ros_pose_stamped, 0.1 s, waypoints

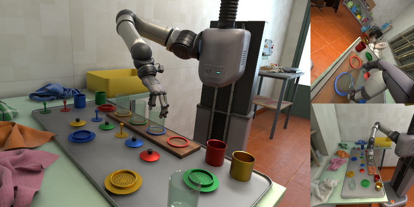R 372 -84 96, 1 -1 -100, 37 93 0, 64, tips 12 1 105, 20 79 105, 5 77 106, -8 35 47. Base. Camera 910 288 327, -78 -55 -30, -59 81 6
pose: {position: {x: 0.3716, y: -0.0837, z: 0.0960}, orientation: {x: 0.187, y: 0.982, z: -0.002, w: 0.004}}
gripper: {position: 0.0643}
thumb: {thumb_x: 0.0122, thumb_y: 0.0010, thumb_z: 0.1046}
index: {index_x: 0.0199, index_y: 0.0786, index_z: 0.1054}
middle: {middle_x: 0.0049, middle_y: 0.0771, middle_z: 0.1055}
ring: {ring_x: -0.0082, ring_y: 0.0354, ring_z: 0.0474}
base: {forward: 0.0000, left: 0.0000, turn_left: 0.000}

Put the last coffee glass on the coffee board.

pose: {position: {x: 0.3861, y: -0.0690, z: 0.1281}, orientation: {x: 0.187, y: 0.982, z: 0.003, w: 0.001}}
gripper: {position: 0.0787}
thumb: {thumb_x: 0.0122, thumb_y: -0.0069, thumb_z: 0.1045}
index: {index_x: 0.0198, index_y: 0.0854, index_z: 0.1053}
middle: {middle_x: 0.0048, middle_y: 0.0853, middle_z: 0.1054}
ring: {ring_x: -0.0082, ring_y: 0.0349, ring_z: 0.0525}
base: {forward: 0.0004, left: -0.0001, turn_left: 0.000}
